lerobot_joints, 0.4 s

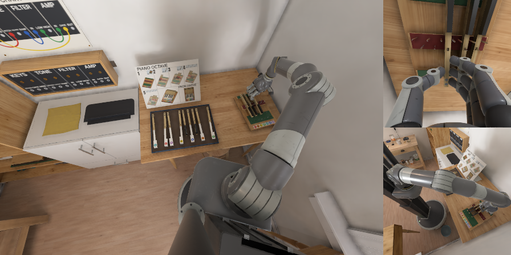R joints 24 73 29 56 -42 65 -139, 774 -99 80, 3 13 -99, -51 85 9, 7, tips 0 -16 176, 30 13 178, 0 14 178, -30 14 178. Torso joints 910. Base. Camera 0 172 918, 42 11 -90, 25 -97 0
{"j1.pos": 24.2, "j2.pos": 72.9, "j3.pos": 28.9, "j4.pos": 56.4, "j5.pos": -42.0, "j6.pos": 65.2, "j7.pos": -139.2, "grip.pos": 5, "thumb_x.pos": 0.0, "thumb_y.pos": -16.4, "thumb_z.pos": 175.5, "index_x.pos": 30.3, "index_y.pos": 13.3, "index_z.pos": 178.4, "middle_x.pos": 0.0, "middle_y.pos": 13.8, "middle_z.pos": 178.1, "ring_x.pos": -30.3, "ring_y.pos": 14.1, "ring_z.pos": 178.2, "t1.pos": 909.8, "forward.pos": 0.0, "left.pos": 0.0, "turn_left.pos": 0.0}

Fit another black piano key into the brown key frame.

{"j1.pos": 24.3, "j2.pos": 73.3, "j3.pos": 28.8, "j4.pos": 56.3, "j5.pos": -42.0, "j6.pos": 64.9, "j7.pos": -139.2, "grip.pos": 0, "thumb_x.pos": 0.0, "thumb_y.pos": -4.3, "thumb_z.pos": 171.0, "index_x.pos": 30.3, "index_y.pos": 6.5, "index_z.pos": 176.0, "middle_x.pos": 0.0, "middle_y.pos": 8.4, "middle_z.pos": 176.6, "ring_x.pos": -30.3, "ring_y.pos": 7.8, "ring_z.pos": 176.1, "t1.pos": 909.8, "forward.pos": -0.1, "left.pos": 0.0, "turn_left.pos": 0.0}
